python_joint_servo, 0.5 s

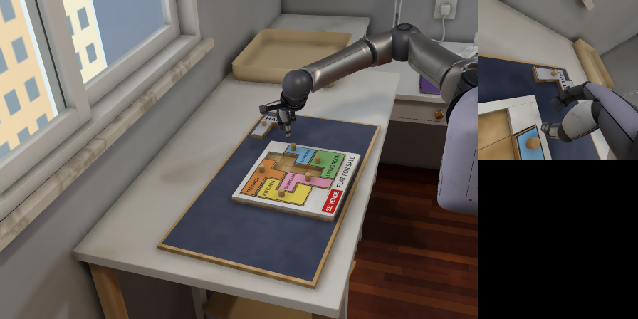R joints 101 57 72 105 -121 -94 109, 521 -269 75, -1 -2 -100, 49 -87 1, 30, tips 12 19 104, 20 61 105, 5 61 105, -8 33 55. Torso joints 747. Base. Camera 152 914 786, 33 -77 -54, -93 -35 -7
arm.servo_j([1.768, 0.986, 1.265, 1.827, -2.120, -1.638, 1.901])
arm.gripper.move(0.030)
arm.move_thumb(0.012, 0.019, 0.104)
arm.move_index(0.020, 0.061, 0.105)
arm.move_middle(0.005, 0.061, 0.105)
arm.move_ring(-0.008, 0.033, 0.055)
torso.move(0.747)
base.move(0.000, 0.000, 0.000)

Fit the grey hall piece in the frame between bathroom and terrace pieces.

arm.servo_j([1.683, 0.883, 1.302, 1.278, -2.107, -1.360, 1.548])
arm.move_thumb(0.013, 0.018, 0.104)
arm.move_index(0.021, 0.061, 0.105)
arm.move_middle(0.006, 0.061, 0.106)
arm.move_ring(-0.008, 0.034, 0.055)
torso.move(0.749)
